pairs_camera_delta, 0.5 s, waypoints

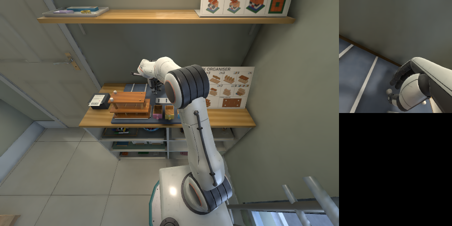R -115 -187 922, 0 64 77, 25 -74 62, 23, tips 21 43 177, 34 87 178, 9 87 178, -14 57 94, -30 55 84. Base. Camera 655, 0 -64 -77

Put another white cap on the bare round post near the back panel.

position x=-1 y=+18 z=+21 grip=-3 thumb thumb_x=+0 thumb_y=+3 thumb_z=+0 index index_x=+0 index_y=+0 index_z=+0 middle middle_x=+0 middle_y=+1 middle_z=+0 ring ring_x=+0 ring_y=+0 ring_z=+1 little little_x=+0 little_y=+0 little_z=+0 | base forward=+0 left=+0 turn_left=+0.0
